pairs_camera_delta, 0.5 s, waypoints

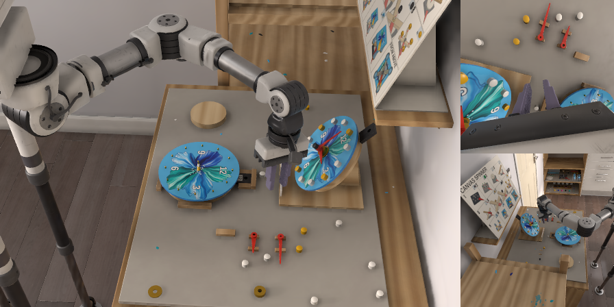R 106 65 1354, -6 79 60, -90 22 -38, 24. Base. Camera 1089, -1 -72 -70

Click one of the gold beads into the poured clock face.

position x=+59 y=+76 z=-32 rotation rx=+6.3 ry=+14.1 rz=+6.4
